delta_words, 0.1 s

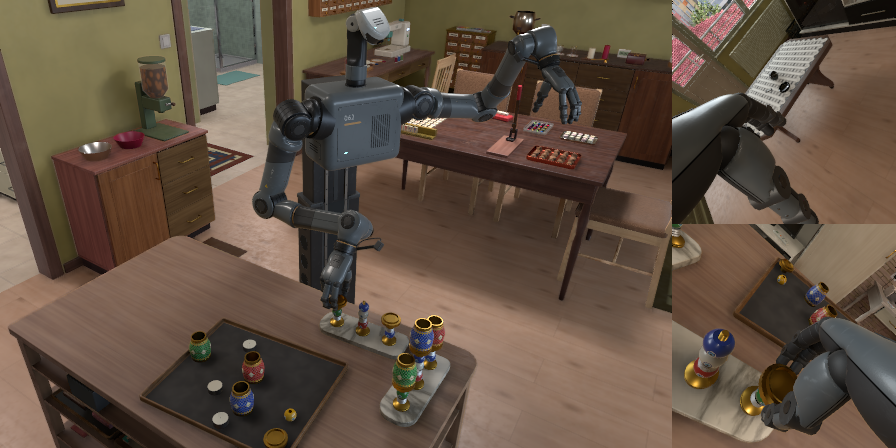R 22 919 1205, 1 100 0, -52 1 -85, 47, tips 17 15 124, 26 78 124, 6 78 125, -13 40 59. L 653 466 1534, 0 100 0, -49 0 87, 96, tips 17 13 122, 29 -106 123, 6 -107 125, -18 -107 121. Camera 1020, 1 49 87, 100 -2 0

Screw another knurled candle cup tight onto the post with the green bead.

R left 1 near 1 cw 20 close 15t501520497i499489498m500489497r500500499 L left 1
